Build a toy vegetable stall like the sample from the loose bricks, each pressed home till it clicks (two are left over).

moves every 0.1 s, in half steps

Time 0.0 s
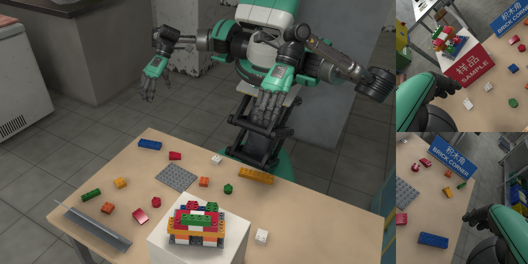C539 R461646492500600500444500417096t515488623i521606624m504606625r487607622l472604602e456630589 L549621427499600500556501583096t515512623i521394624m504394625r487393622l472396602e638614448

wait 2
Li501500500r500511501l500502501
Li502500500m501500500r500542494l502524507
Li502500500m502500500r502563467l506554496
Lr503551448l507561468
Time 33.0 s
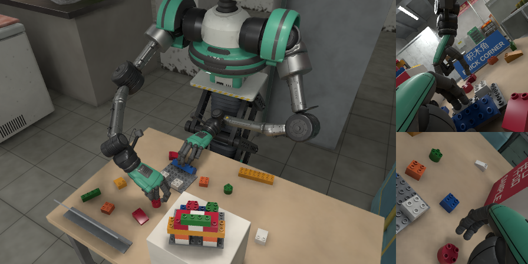C539 R463689403500600500593500463044t515517625i524577625m506576625r490541566l478539560e434630491 L486694444463579451547561564034t515477624i524428625m506429625r490460566l479461560e586649439

L500502500t500496500i500504500m500505500
L498502501t500496500i500504500m500505500
Lt500501500i500504500m500501500
Lt500498500i500501500m500502499
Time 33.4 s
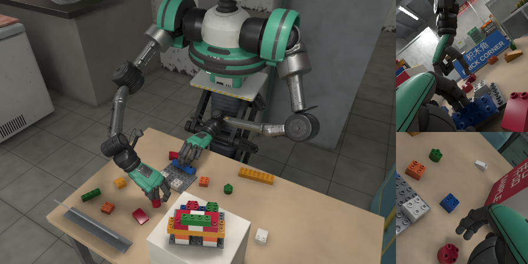C539 R463689403500600500593500463044t515517625i524577625m506576625r490541566l478539560e434630491 L486694444463579451547561564028t515475625i524432625m506432626r490460566l479461560e585648439

Lt501493498i500502499m500504498r500500498l500500498
Lt501490498m500505498r500500497l501500497
Lt501491498i499503499r500500497
Li499504499m500506498r500500497l501499497
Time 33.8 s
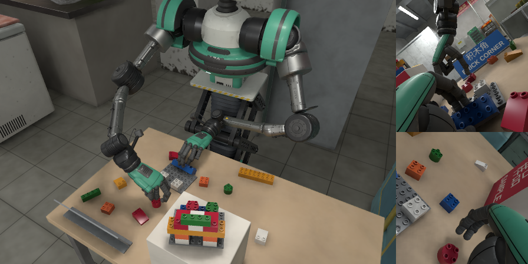C539 R463689403500600500593500463044t515517625i524577625m506576625r490541566l478539560e434630491 L486694444463579451547561564027t515474624i524432625m507432625r490460564l479461557e585648439

L500500500r500500497
L498494496506500494500r500500497l500500498
L496488493515500490500r500500497l500500498
L492484489523500483500
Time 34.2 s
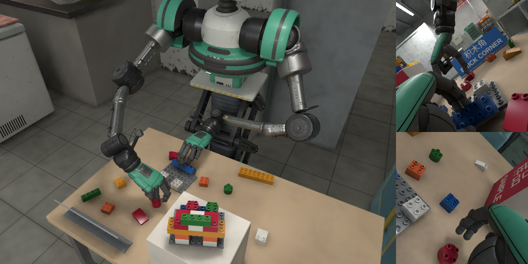C539 R463689403500600500593500463044t515517625i524577625m506576625r490541566l478539560e434630491 L486694444466583455549556567027t516474624i523432625m507433625r490460560l479460554e586647438

L491486487527500478500m499505499r500499497l500499498
L491488487530500476500e490480478
L491492487531500478500e488480477
L490492485531500478500r499499499l500499498
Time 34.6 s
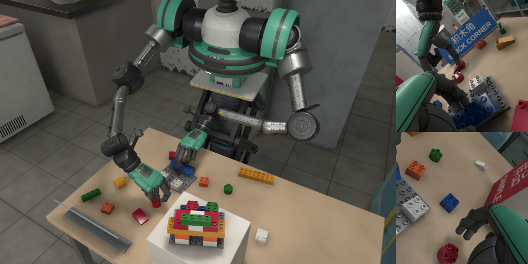C539 R463689403500600500593500463044t515517625i524577625m506576625r490541566l478539560e434630491 L484692442481595474556532576027t516474624i523432625m506433625r491459558l479459552e584644434

L489496488532502476500
L489498488532502476500
L490498485530500476500t500491498i500503500r500499499
L491500487528500480500
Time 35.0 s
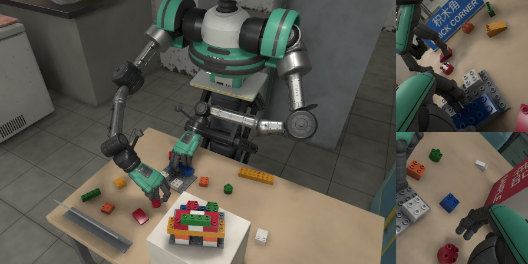C539 R463689403500600500593500463044t515517625i524577625m506576625r490541566l478539560e434630491 L482692439497600497560504580027t516474624i523432625m506433625r490458557l478459551e580641431

L492500490523500483500
L495500496515500490500
L499500498
Le499494494
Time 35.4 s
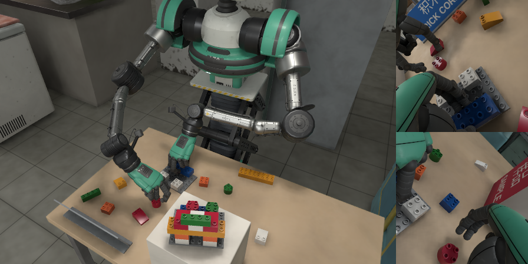C539 R463689403500600500593500463044t515517625i524577625m506576625r490541566l478539560e434630491 L482692439505599509560490580027t516474624i524432625m506433625r490458556l478459551e577640429

hold
hold
R500510500500490500500 L499500498502502499500
R500522500500482500500 L498500496504504500500
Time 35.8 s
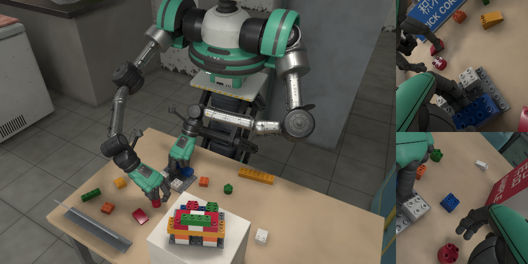C539 R463689403500600500593500463044t515517625i524577625m506576625r490541566l478539560e435630490 L482692438505599508560490580027t516474624i524432625m506433625r490458556l478459551e577639429

R500530500 L500502496
R500532500500496500500t500504500i500497500m500497500 L499504498
R498526501t500509500i500491500m500492500 L500504500t499492498r500499499
R500514500t500506500i500494500m500495500 L499504503
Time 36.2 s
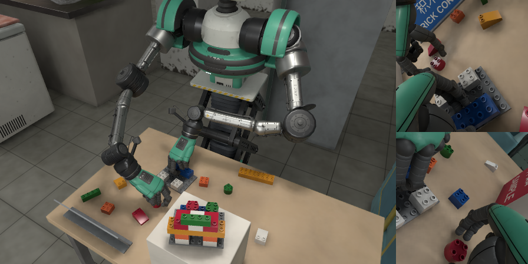C539 R463696403500600500596500470038t515521625i524573626m506573625r490541566l478539560e439631488 L481693438506599510561488578027t515474624i524432625m506433626r490458556l478459551e577639429

R500506500t501506499l501500499
Rt500502500i500498500m500498500l501500500
Rt500505500i500495500m500495500
R500500500i500495500
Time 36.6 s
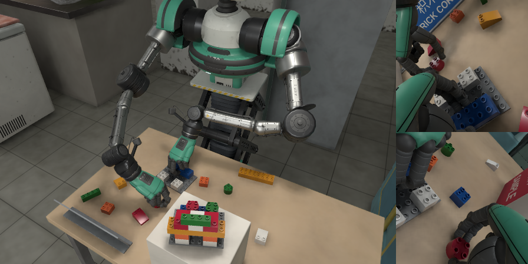C539 R463697403500600500596500470028t515526625i524568626m506569625r490541566l479539559e439631487 L481693438506599510561489578027t515474624i523432625m506433626r490457556l478459551e577639429

Rt500502499i500499499m500499499
Rt501507498i499498499m500498499r500500499l500501499
Rt501509498i499497499r500500497l500500497 Lt500494499m500503499
Rm500497499 Lt500498500i500501500m500501500
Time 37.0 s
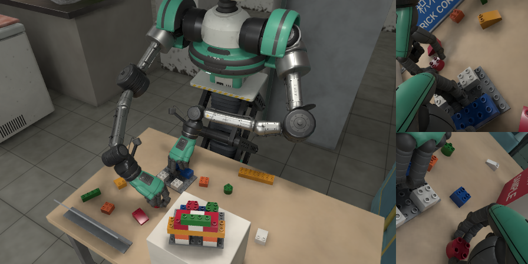C539 R463697403500600500595500470026t515527624i524568625m506569625r490541564l479539558e439631487 L481693438506599510561489578027t515474624i523432625m506433626r490457556l478459551e577639429

Rt500508498i500495499m500495498r500500497l501500497 L500500500499498498500t500501500i500499500m500499500
Rr500500497 Lt500501500i500498500m500499500
Rl501501498 L500496500t500502500i500498500m500498500
Rm500496499r499500497l500500498 L500492500t500502500i500497500m500497500
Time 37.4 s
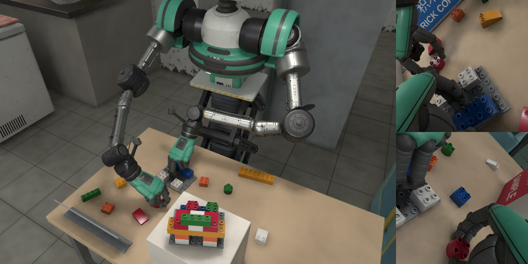C539 R463697403500600500595500470026t515527624i524567625m506568625r491541561l480539555e439631487 L481693438506599510560488579030t515476624i524431625m506431626r490457556l478459551e577640429

L501486502498500501500t500505500i500494500m500493500r500501501l500501501
Ri499496499r500501497l500500498 L505478509495500503500r500501502
L511474517493498504500r500501505l500502505
L519484526490498508500r500501504
